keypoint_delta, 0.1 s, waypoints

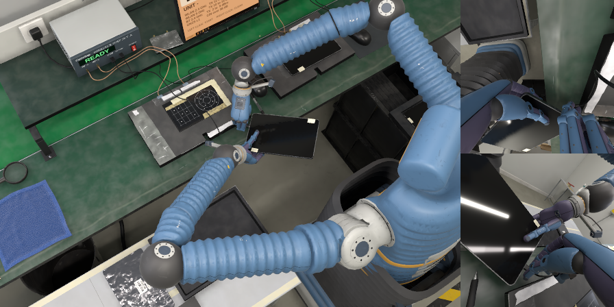R 117 1637 865, 10 99 3, -21 5 -98, 0, tips 16 30 145, 14 52 142, 6 35 77, -9 36 58. L 156 1619 809, 44 22 87, -32 -87 38, 2, tips 13 -36 145, 24 -52 141, 11 -53 145, -10 -59 141. Camera 1678, 4 91 41, 100 -4 0

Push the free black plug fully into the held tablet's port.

R486481507502499499502499499t500522498i504479490m500500497r500500500 L491488517505504497503495500t510457489i497511495m493524485r500517493
